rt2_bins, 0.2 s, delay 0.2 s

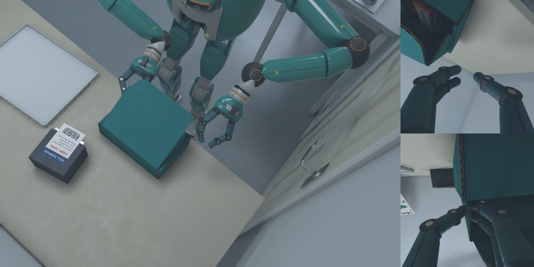R 553 -14 951, 99 7 -11, -7 100 -1, 0, tips 0 -8 144, 12 6 146, -12 6 146. L 570 279 996, 81 -11 -57, -15 91 -38, 21, tips 0 19 145, 12 -18 147, -12 -19 147. Base. Camera 1045 324 1963, -44 -7 -89, -47 87 17

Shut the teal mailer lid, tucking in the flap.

0 128 128 128 128 128 128 255 128 128 128 128 128 128 128 128 128 128 122 139 107 175 157 213 128 128 128 128 128 128 128 128 128 128 128 128
